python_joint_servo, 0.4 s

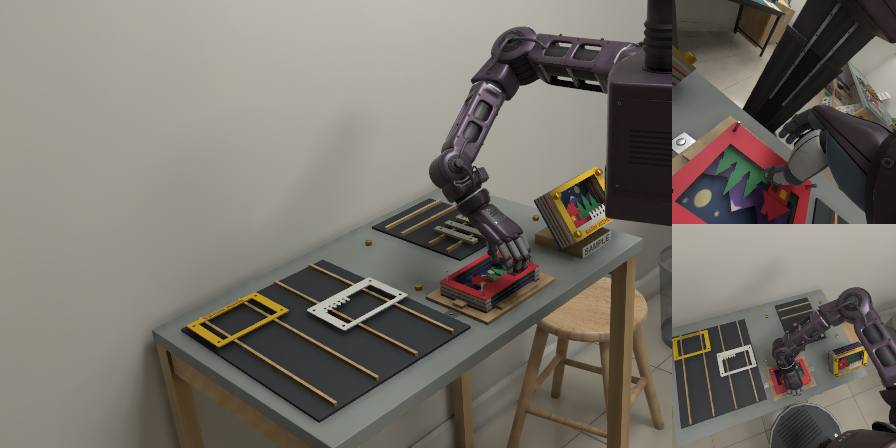R joints 95 22 -127 104 -52 64 74, 322 -60 72, -3 -9 -100, -97 24 1, 42, tips 13 12 105, 18 67 106, 3 67 105, -11 67 102, -24 69 92. Torso joints 685. Base. Camera -202 1264 834, 51 -75 -42, -85 -51 -11
arm.servo_j([1.650, 0.392, -2.223, 1.812, -0.899, 1.111, 1.287])
arm.gripper.move(0.042)
arm.move_thumb(0.013, 0.012, 0.105)
arm.move_index(0.018, 0.067, 0.106)
arm.move_middle(0.003, 0.067, 0.105)
arm.move_ring(-0.011, 0.067, 0.102)
arm.move_little(-0.024, 0.069, 0.092)
torso.move(0.685)
base.move(0.000, 0.000, 0.000)

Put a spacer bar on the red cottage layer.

arm.servo_j([1.796, 0.443, -2.152, 1.907, -0.807, 1.204, 1.340])
arm.gripper.move(0.024)
arm.move_thumb(0.013, 0.021, 0.105)
arm.move_index(0.017, 0.056, 0.106)
arm.move_middle(0.003, 0.057, 0.106)
arm.move_ring(-0.011, 0.056, 0.102)
arm.move_little(-0.023, 0.059, 0.092)
